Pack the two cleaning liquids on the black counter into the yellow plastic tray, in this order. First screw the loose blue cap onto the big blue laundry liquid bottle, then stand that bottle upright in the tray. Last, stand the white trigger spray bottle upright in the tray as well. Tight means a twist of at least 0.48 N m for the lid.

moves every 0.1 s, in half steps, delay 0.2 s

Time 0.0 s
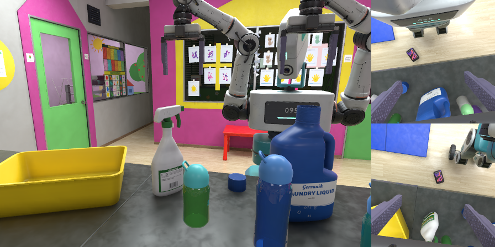C511 R498497477500600500596500472128e562465493 L598496445500600500596500473128e662465462

hold
R504508495497484497500 L500500494501494503500
R511522487492458493493 L496500486501486509494
R518538479486436491500e509490529 L493500478502478513500
R522546474482418492491e507486541 L493500472505472516490
R522550472477408492500e504490533 L492500468506468519500
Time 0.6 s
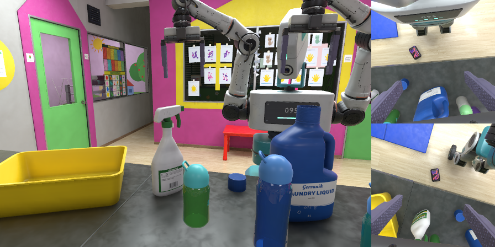C511 R501501474505600495600495501121e563464497 L598496443494600501598506482128e665465460

R523550470474406495496e504496512 L489502463508464520494
R523552470469406498500e504498506 L488504460509462522500
R525552470466406499496e502500501 L489504458511462523496
R525550470463408502500e501504490 L488504460514462522500
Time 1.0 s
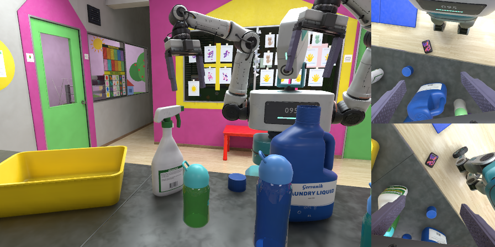C511 R506513468517597483574498567113e564462501 L595497435479598503597521510114e672466457

R523550470462410506496e499502491 L487504458516462522496
R523550470459410509500e496502492 L488508456518462523500
R525550470454412512496e494504487 L488508456518464523495e535520472
R522550472451414513500e491506482 L486510455520464522500e532524467
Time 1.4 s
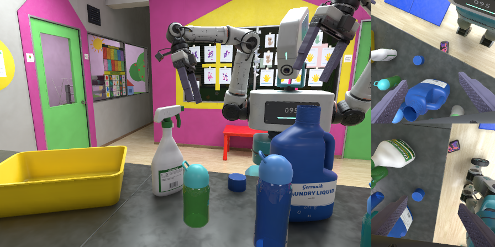C511 R511524461530591472514525596106e564463499 L593498425461592506585534540106e679468453

R522550472450416517496e487506481 L486510455522466522496
R523550470447418520500e486506478 L486512453523466520500
R525548470444420521496e481508475 L486514453525466521496
R522550472441424524500e475508479 L484514452526468522500
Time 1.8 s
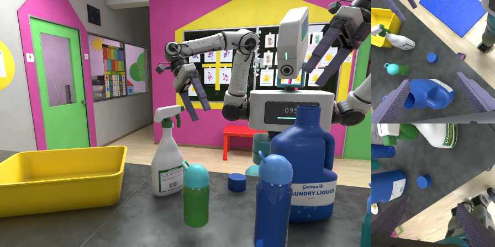C511 R516535455541582461454556569098e561464495 L589501415445583508565537567097e685473447

R522550472438426528496e472510478 L485518451529470520495
R525550468437428529500e470514469 L485518451529470520500
R526552467435430531496e467518468 L483520450529472520497
R529556463432434534500e464524463 L484520452530474518500
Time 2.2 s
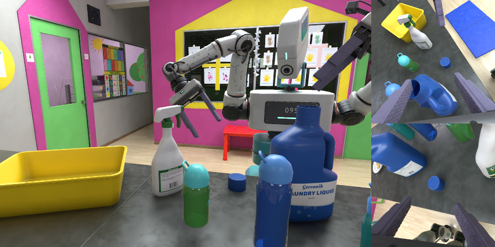C511 R522546448551571452420560503090e555467489 L586504405431571510541528587088e690478441

R531560458429438535497e462526464 L484520454530476517497
R538564450433444535500e456522473 L486518459526480515500
R545566443439454532500e456524475 L489516465523484514500
R544558445454468524500 L491514470519488513500
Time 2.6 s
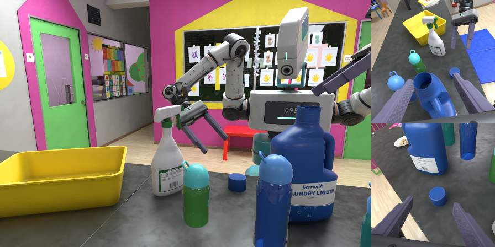C511 R529560438560558444422524442083e546472482 L583509395420559511522511597082e692485436

R539546454477484513500e502530456 L493512477516490510500
R525528470492494506500e520526458 L496506486511494506500
R510510489e515514480
L500500500
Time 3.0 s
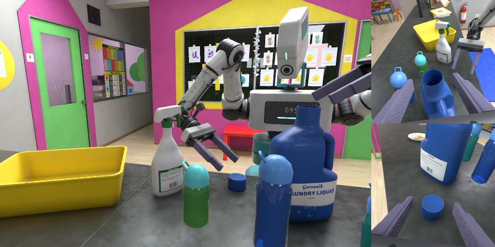C511 R537570428562552442431500427083e544478474 L581511389415552512514500599082e692488432

hold
R500500500
R506512494e506510487 L489508501
R518528485e517526468 L473522504
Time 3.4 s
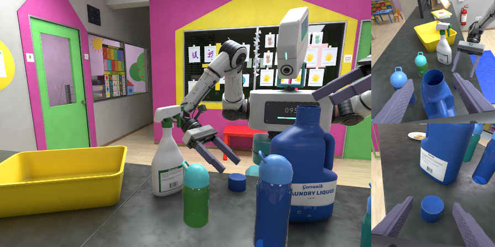C511 R537570428562552441431500427083e545478473 L581511389415552512514500599082e692489432

R526540479e519534462 L460536506
R527542475e513530468 L456540506
R522536480e510524476 L459534507
R518528485500500500460e511522479 L466528507500498500460
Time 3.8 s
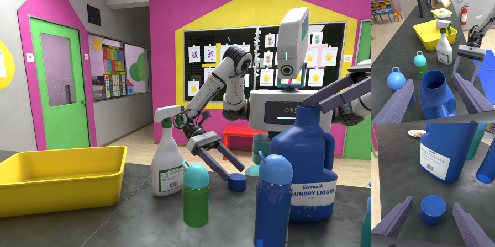C511 R542577424562552441431500427083e548484467 L574518390415552512514500599082e688490430

R511518491500500500460e511516485 L480518504500498500460
R503506497500500500460 L494508500500500500460
R500500500 L500502500500500500460
R500500500500500500460 L500500500500500500460
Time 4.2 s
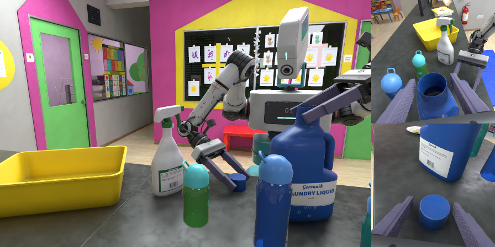C511 R545582422562552442431500427074e550488463 L569522391415552511513500599050e686491429

R500500500500500500460 L500500500500500500490
R499500502500500500490 L500500500500500500490
R488482511500500500490 L497490501500500500490
R470454526500500500490 L495474503
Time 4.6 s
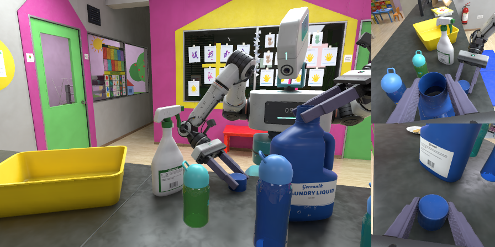C511 R545582422562552442431500427057e550488463 L569522391415552511513500599049e686491429

R457430540 L480462510500502500500
R452416549 L458456518
R450408548 L439462526500502506500
R452402543 L434470526500502506500
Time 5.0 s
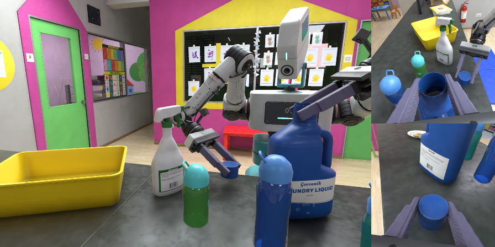C511 R536568429562552441431500428057e548480471 L564519393417554513515499599049e680489429

R458396530 L434480526501504503500
R466390520498500499500 L436484527e439494505
R473388510 L433486530497502501500e441496507
R479386499 L431488529499502504500e439502505
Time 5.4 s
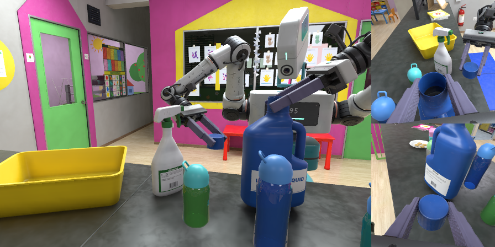C511 R526545436562552441431500427057e550472481 L549517398417553516518499598049e668489429

R477386486499500497500 L432490528499504502500e436506508
R472388476497500497500 L434490526e432508509
R462402470 L434488526499502502500e433510511
R451422462495502496500 L434490526499504502500e430518514
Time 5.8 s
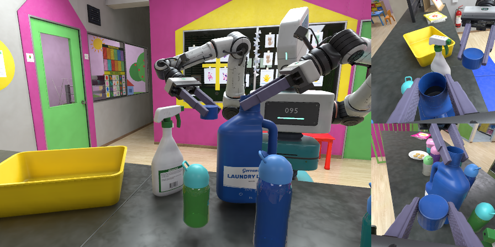C511 R521520433563552442431501427057e550468487 L533517405417553517520500598049e653490431

R448448459 L442498521e440520514
R451472462 L459514514499500502500e463518504
R470486475496502499500 L481518506499500502500e484512499
R491496490 L499516502e497506497
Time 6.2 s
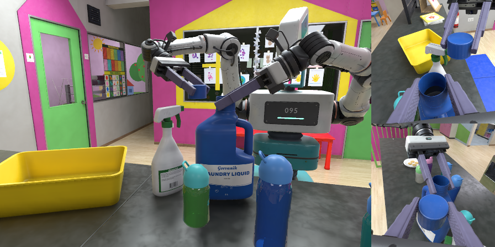C511 R509508426563550441431501427057e539470487 L519519410417552519522500597049e641495433

L508506503e501500496
Le503498499
L504496499
hold
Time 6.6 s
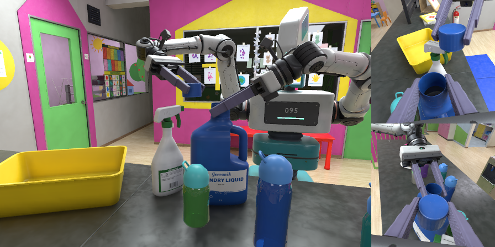C511 R508508424563549439430500428057e538471487 L519522410417552519523500597049e641496433

R502498501
hold
hold
R502498501
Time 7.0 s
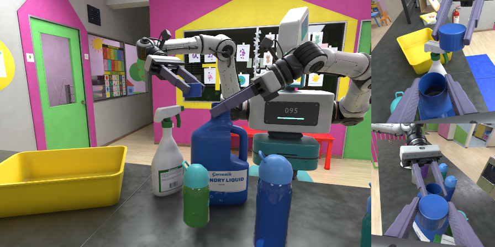C511 R508508424563549439431500428057e538471487 L519522410417552519523500597049e641496432

hold
hold
L504492501
hold
